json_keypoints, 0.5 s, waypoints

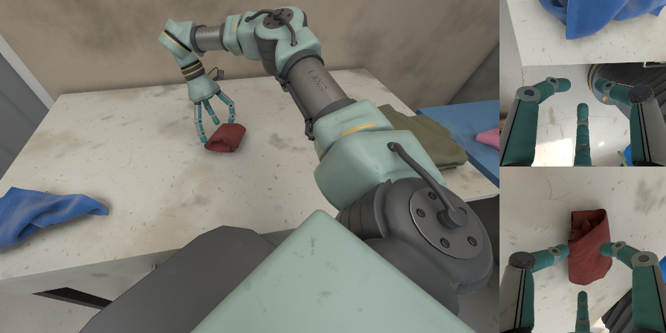R 537 -333 838, -38 -13 -92, -91 23 35, 81, tips 0 -30 146, 31 17 146, -70 40 147. L 491 297 898, 0 -26 -97, -1 -97 26, 39, tips 0 28 146, 24 -14 147, -24 -14 146. Base. Head -42 50. Camera 84 -51 1260, 47 -43 -77, -67 -74 0
{"right": {"points": [583.3, -318.2, 947.8, 583.4, -344.9, 820.3, 491.4, -321.7, 855.6], "thumb": [0.0, -30.4, 146.2], "index": [30.6, 17.5, 146.1], "middle": [-69.5, 39.8, 146.5]}, "left": {"points": [491.3, 327.6, 1013.5, 490.9, 268.3, 905.1, 491.4, 325.7, 889.9], "thumb": [0.0, 27.9, 146.4], "index": [24.1, -13.9, 146.8], "middle": [-23.7, -13.7, 146.4]}, "base": [0.0, 0.0, 0.000], "head": [-0.731, 0.873]}

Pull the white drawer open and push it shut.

{"right": {"points": [550.6, -332.2, 1000.9, 579.1, -348.7, 874.9, 481.2, -327.7, 890.8], "thumb": [0.0, -30.5, 146.2], "index": [30.7, 17.5, 146.1], "middle": [-69.8, 39.8, 146.5]}, "left": {"points": [491.1, 327.7, 1013.2, 490.8, 268.0, 904.8, 491.4, 326.1, 889.5], "thumb": [0.0, 27.5, 146.6], "index": [24.5, -14.5, 146.6], "middle": [-23.8, -13.6, 146.3]}, "base": [0.0, 0.1, 0.000], "head": [-0.727, 0.873]}
